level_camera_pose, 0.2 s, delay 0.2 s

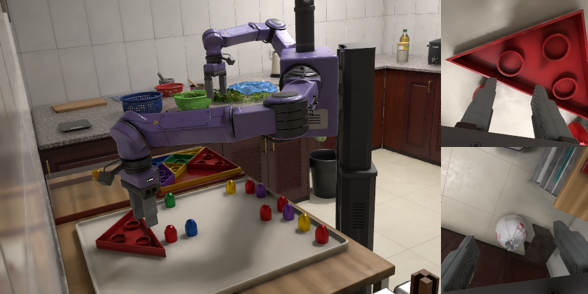R -39 302 1661, 0 100 0, -51 0 -86, 94. L -212 435 857, 0 100 1, -66 0 76, 45. Base. Camera 502, -2 31 95, 100 8 0
R490576665500600500449500414094 L447609464500600501434500576045 B500500500

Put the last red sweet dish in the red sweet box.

L445613459500600500434500575045
